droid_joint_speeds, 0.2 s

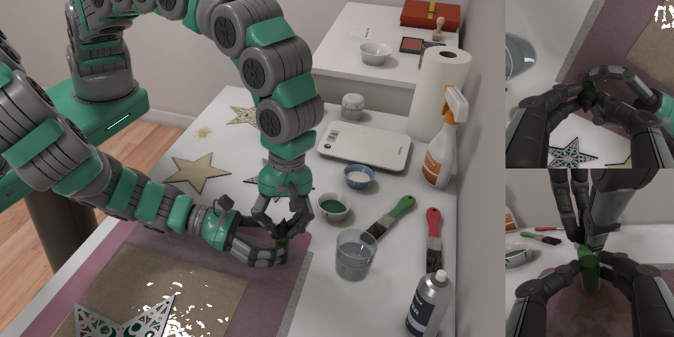R joints -13 18 24 35 -32 -28 55, 726 -51 42, 96 24 -17, 24 -97 0, 19, tips 0 -19 145, 12 18 146, -12 18 146. L joints -35 20 10 9 -9 28 55, 729 -51 90, -1 -2 -100, -80 -60 2, 14, tips 0 15 145, 12 -16 146, -12 -17 146. Camera 965 -598 678, -38 70 -61, 88 48 0

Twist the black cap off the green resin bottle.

[0.00, 0.00, 0.00, 0.00, 0.00, 0.00, 0.00, 0.96, 0.000, 0.000, 0.000, 0.000, 0.000, 0.000, 0.000, 0.000, 0.000, -0.14, 0.01, 0.09, -0.02, -0.10, 0.01, 1.64, 1.00, 0.000, 0.000, 0.000, 0.000, 0.000, 0.000, 0.000, 0.000, 0.000]
